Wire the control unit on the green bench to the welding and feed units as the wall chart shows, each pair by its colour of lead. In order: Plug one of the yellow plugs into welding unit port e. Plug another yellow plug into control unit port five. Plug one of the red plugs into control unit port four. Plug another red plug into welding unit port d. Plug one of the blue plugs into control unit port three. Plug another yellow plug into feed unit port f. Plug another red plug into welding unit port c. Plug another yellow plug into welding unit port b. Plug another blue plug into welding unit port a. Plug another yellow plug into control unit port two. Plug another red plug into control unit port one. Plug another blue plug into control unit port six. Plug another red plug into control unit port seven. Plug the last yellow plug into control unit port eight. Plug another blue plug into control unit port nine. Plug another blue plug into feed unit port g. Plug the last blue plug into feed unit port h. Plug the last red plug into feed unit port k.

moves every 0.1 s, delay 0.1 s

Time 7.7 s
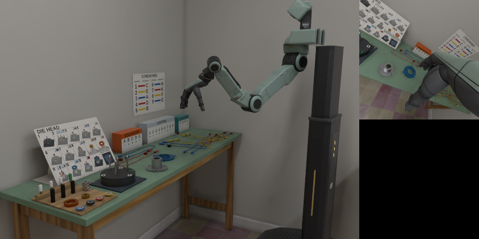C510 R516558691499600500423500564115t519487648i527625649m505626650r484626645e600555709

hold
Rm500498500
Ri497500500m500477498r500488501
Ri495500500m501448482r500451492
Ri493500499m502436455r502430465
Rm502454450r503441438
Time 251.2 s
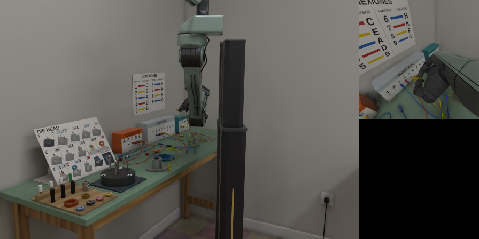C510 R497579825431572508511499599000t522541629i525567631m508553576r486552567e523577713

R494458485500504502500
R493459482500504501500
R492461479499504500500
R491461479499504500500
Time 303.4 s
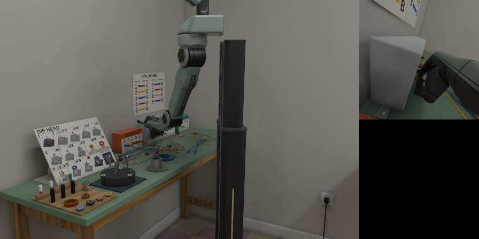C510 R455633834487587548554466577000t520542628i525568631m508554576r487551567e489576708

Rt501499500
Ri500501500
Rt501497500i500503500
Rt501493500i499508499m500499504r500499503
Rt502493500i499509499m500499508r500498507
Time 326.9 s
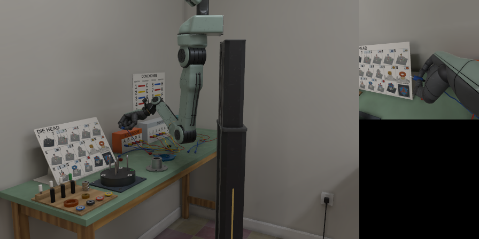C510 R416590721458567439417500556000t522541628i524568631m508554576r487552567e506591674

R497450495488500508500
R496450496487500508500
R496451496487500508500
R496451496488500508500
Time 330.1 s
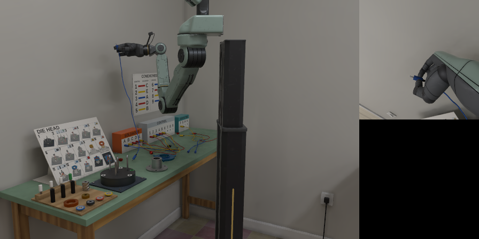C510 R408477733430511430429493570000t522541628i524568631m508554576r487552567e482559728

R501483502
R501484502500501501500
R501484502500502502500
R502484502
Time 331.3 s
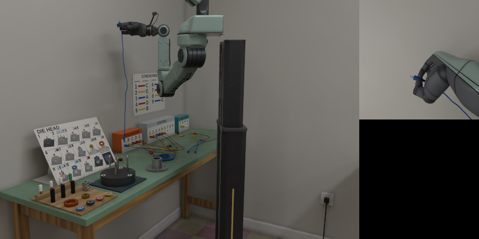C510 R414441739421504439439486578000t522541628i524568631m508554576r487552567e480533746

R529465523500507503500
R531470526500507503500
R531473526500506502500
R527477522501505502500
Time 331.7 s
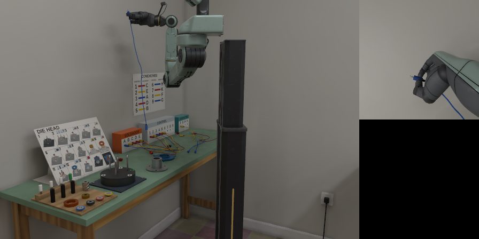C510 R427427750415502447448484584000t522541628i524568631m508554576r487552567e491521754

R522480518501505502500
R517484514500504502500
R513489511500503501500
R507494507
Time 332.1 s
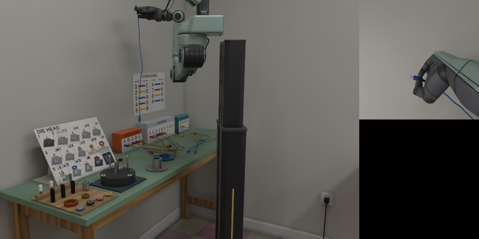C510 R435420757412501452453483586000t522541628i524568631m508554576r487552567e499515758

R502498502
hold
hold
hold
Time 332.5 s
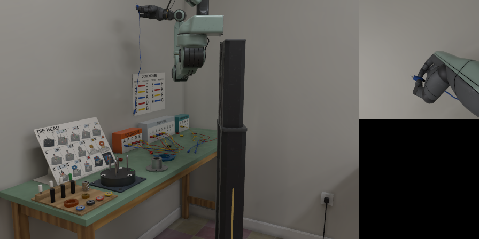C510 R435419758412501453453483587000t522541628i524568631m508554576r487552567e500514758

hold
hold
hold
hold
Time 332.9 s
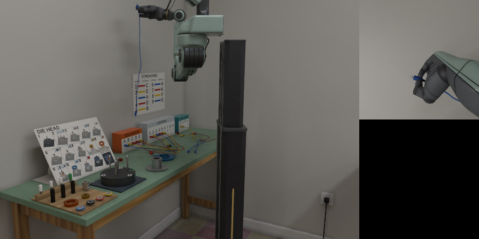C510 R435419758412500453453483587000t522541628i524568631m508554576r487552567e500515758

hold
hold
hold
hold
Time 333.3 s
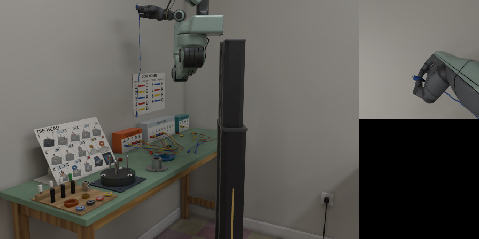C510 R435419758412500453453483587000t522541628i524568631m508554576r487552567e500515758

hold
hold
hold
hold
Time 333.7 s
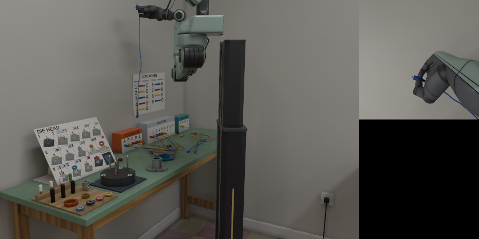C510 R435419758412500453453483587000t522541628i524568631m508554576r487552567e500515758

hold
hold
hold
hold
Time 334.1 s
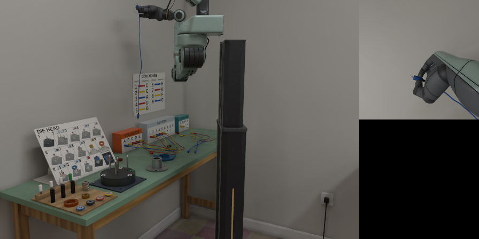C510 R435419758412500453453483587000t522541628i524568631m508554576r487552567e500515758

hold
Rt502509496
hold
hold
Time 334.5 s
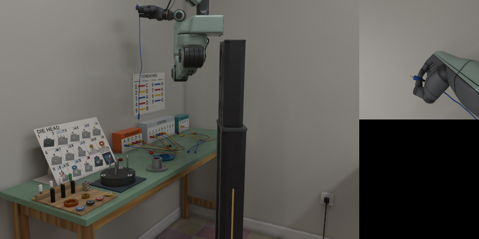C510 R435419758412500453453483587000t522542628i524568631m508554576r487552567e500515758

hold
hold
hold
hold
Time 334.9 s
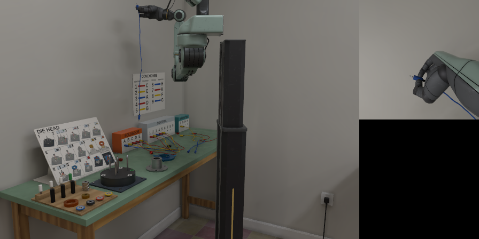C510 R435419758412500453453483587000t522542628i524568631m508554576r487552567e500515758

hold
hold
hold
hold
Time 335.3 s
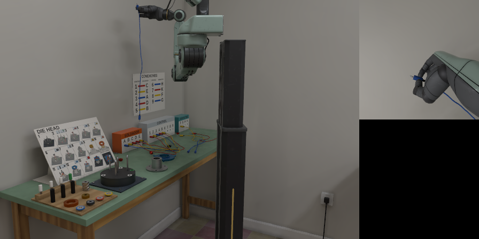C510 R435419758412500453453483587000t522542628i524568631m508554576r487552567e500515758

hold
hold
hold
hold
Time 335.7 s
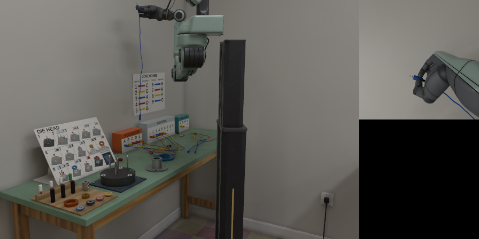C510 R435419758412500453453483587000t522542628i524568631m508554576r487552567e500515758

hold
hold
hold
hold
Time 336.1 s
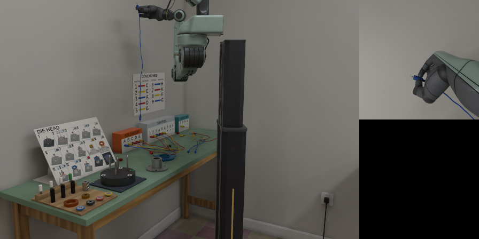C510 R435419758412500453453483587000t522542628i524568631m508554576r487552567e500515758

hold
hold
hold
hold
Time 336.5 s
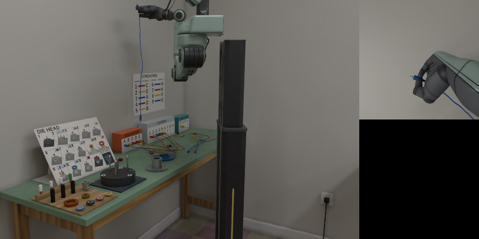C510 R435419758412500453453483587000t522542628i524568631m508554576r487552567e500515758

B499500503
B497500510
B494500517
B492500524
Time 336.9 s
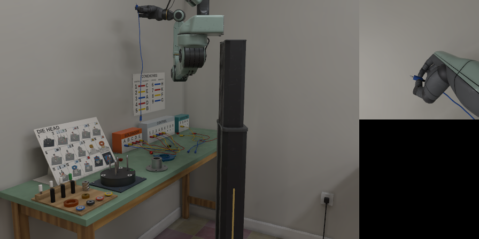C510 R434419756413501450451483585000t522542628i524568631m508554576r487552567e499515757

B490500530
R500499499 B488500536
B486499541
R500500499 B484499547
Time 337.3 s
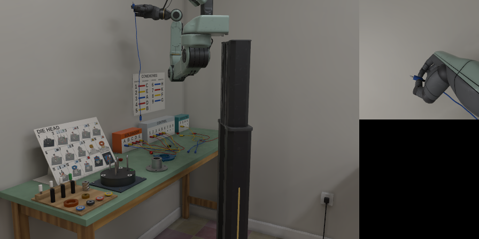C510 R429419744419501441442483580000t522542628i524568631m508554576r487552567e493514753

B483499551
B481499554
B480499558
B479499562
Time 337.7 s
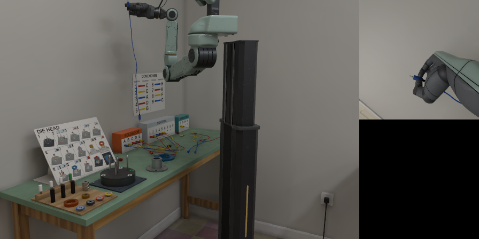C510 R425419726430501429430483569000t522542628i524568631m508554576r487552567e487515745

B478499565
R499500499 B477499566
B477498567
B477498568
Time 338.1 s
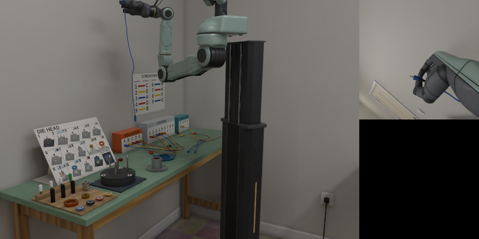C510 R423419703446500416417483553000t522542628i524568631m508554576r487552567e480515734

B478498566
B478498564
B478498563
B479498560
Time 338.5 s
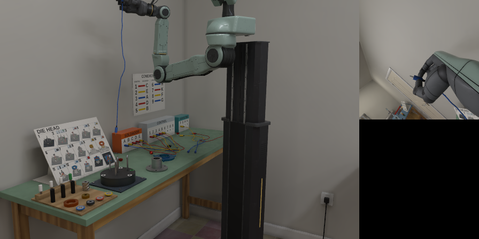C510 R427419680465501406408483535000t522542628i524568631m508554576r487552567e476515722

B480499558
B482499554
B483499551
R500500500 B484499547
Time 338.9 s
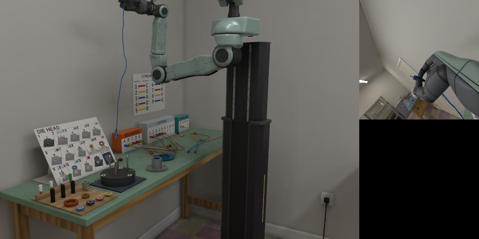C510 R433419662481500402403483519000t522542628i524568631m508554576r487552567e474515712

B486499541
B488499535
R500499501 B490499529
B493499523
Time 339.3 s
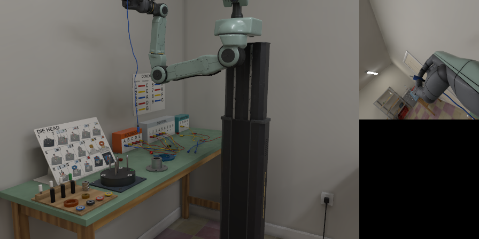C510 R439419652492500400402483508000t522542628i524568631m508554576r487552567e474514706

B495499516
R499501500 B497499510
B498499504
B495499501
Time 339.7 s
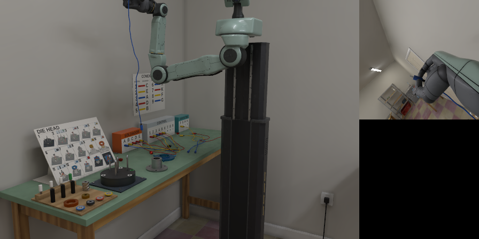C510 R441419649495501400402483505000t522542628i524568631m508554576r487552567e475515704

B489499500
B482499499
B475499497
B468500494
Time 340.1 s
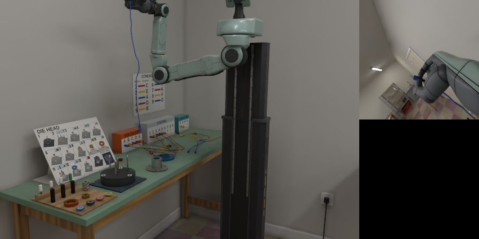C510 R445420653497501400402483503000t522542628i524568631m508554576r487552567e478515709

B462500493
B457500495
B452500496
B447500495
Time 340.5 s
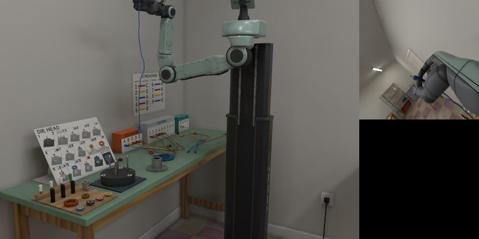C510 R454419670496501400402483504000t522542628i524568631m508554576r487552567e488515726

B443501495
B441501495
R501499502 B439501497
B438501498
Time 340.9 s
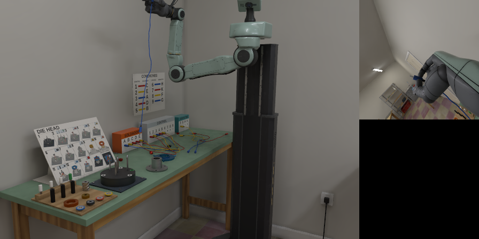C510 R468419694495500400402483504000t522542628i524568631m508554576r487552567e501515749

B437501499
B437501499
B438501500
B440501500
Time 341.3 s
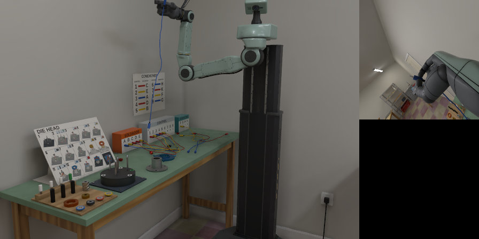C510 R482419718495500400402483505000t522542628i524568631m508554576r487552567e516514773

B443501501
B447500501
B451500502
B456500501
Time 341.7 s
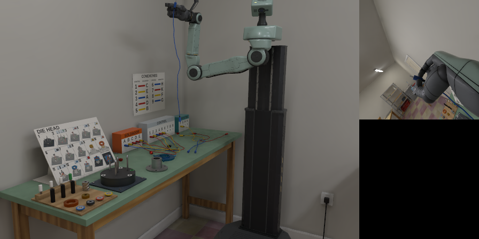C510 R495419739495500400402483505000t522542628i524568631m508554576r487552567e529514793

B462500500
B468500500
B474500500
B480500500
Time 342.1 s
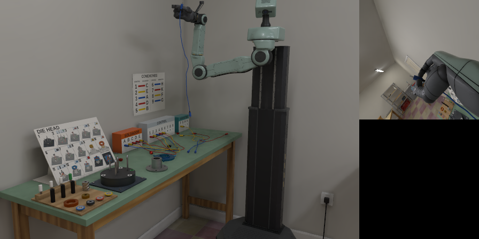C510 R503419752495500400402483505000t522542628i524568631m508554576r487552567e536514806

B487500500
hold
B499500498
B500500493
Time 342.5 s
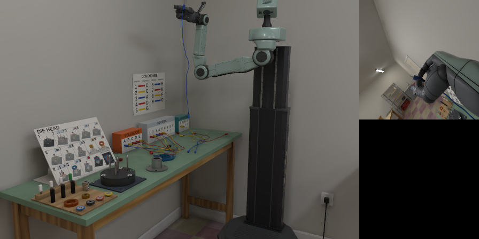C510 R504419755495500400402483505000t522542628i524568631m508554576r487552567e538514809

B500500487
B500500481
B500500474
R501500502 B500500468
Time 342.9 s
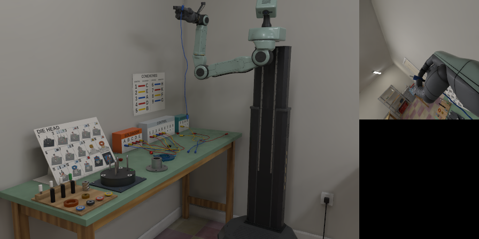C510 R503419762489500401402483511000t522542628i524568631m508554576r487552567e539514815

R500500500500501500500 B500500464
B500500459
B500500454
R501500501 B500500449
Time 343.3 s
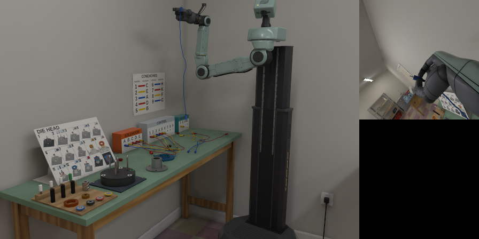C510 R500419779476500403404483524000t523542628i524568631m508554576r487552567e544515827

B500500446
B500500442
R500499500 B500500439
B500500436
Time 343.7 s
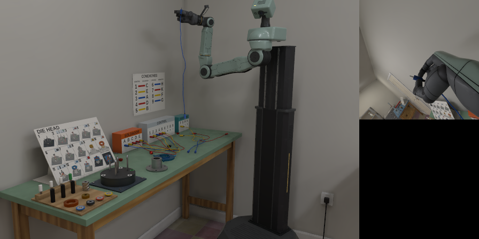C510 R501419804459500409410483540000t523542628i524568631m508554576r487552567e552515844

R501500500t501508497 B500500434
B500500433
B500500432
B500500432
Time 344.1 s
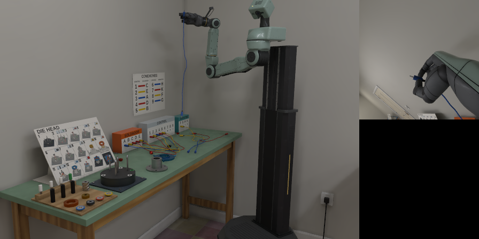C510 R508419833441500419420483558000t522542628i524568631m508554576r487552567e566515861

B500500432
B500500432
B500500433
B500500435
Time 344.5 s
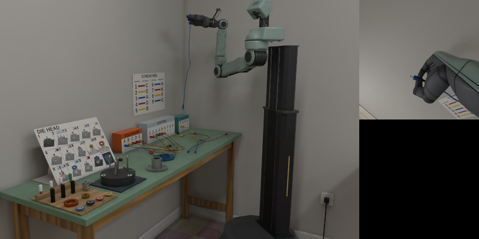C510 R520419859426500433434483573000t522542628i524568631m508554576r487552567e583515874

B500500438
B500500440
B499500444
B499500448
